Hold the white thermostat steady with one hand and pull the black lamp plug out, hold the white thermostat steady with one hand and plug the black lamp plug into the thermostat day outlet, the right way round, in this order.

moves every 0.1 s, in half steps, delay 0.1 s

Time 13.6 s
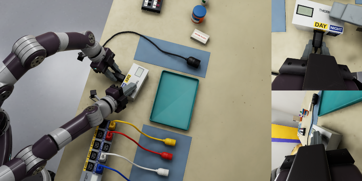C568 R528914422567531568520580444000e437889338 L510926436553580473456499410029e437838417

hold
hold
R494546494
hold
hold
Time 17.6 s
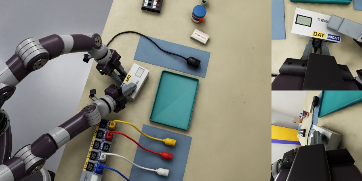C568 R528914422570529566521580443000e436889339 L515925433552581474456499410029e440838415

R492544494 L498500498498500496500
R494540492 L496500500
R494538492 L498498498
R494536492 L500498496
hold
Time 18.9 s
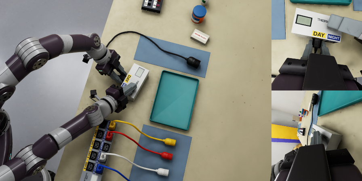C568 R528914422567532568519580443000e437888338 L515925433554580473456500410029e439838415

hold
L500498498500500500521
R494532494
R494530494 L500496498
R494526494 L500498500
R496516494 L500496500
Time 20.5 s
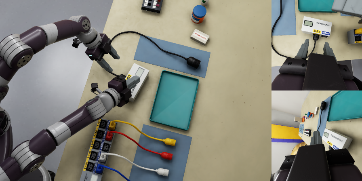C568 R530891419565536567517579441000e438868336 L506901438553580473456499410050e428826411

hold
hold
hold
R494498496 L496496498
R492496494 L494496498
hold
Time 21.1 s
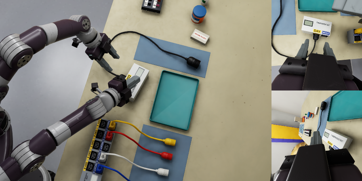C568 R530891419565536567518579441000e438866336 L506901438553580473456499410050e427826411

hold
L498498498
hold
hold
hold
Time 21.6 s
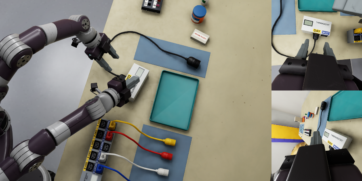C568 R529891418565536567517579441000e437866336 L506900438553580473456499410050e427826411

hold
hold
hold
hold
hold
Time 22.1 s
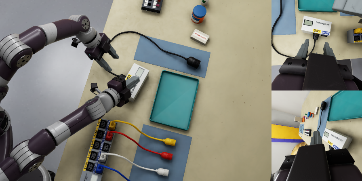C568 R529891418565536567517579441000e437866336 L506900438553580473456499410050e427826411

done
